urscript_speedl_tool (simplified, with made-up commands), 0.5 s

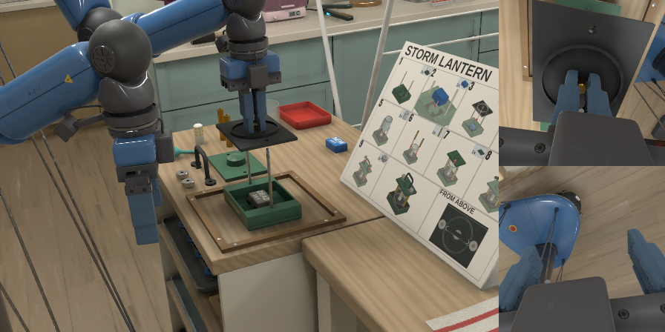R -165 379 721, 1 100 0, 10 0 -99, 94. L -20 366 1017, 0 100 0, -94 0 -34, 11. Base. Camera 539, -3 40 92, 100 8 0

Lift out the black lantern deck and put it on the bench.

right: speedl(in_tool([0.000, 0.000, 0.000, 0.00, 0.00, 0.00]), a=5)
right: rq_move(0)
left: speedl(in_tool([-0.083, -0.054, -0.016, 0.00, 0.00, 0.00]), a=5)
left: rq_move(254)
set_base([0.000, 0.000, 0.000])
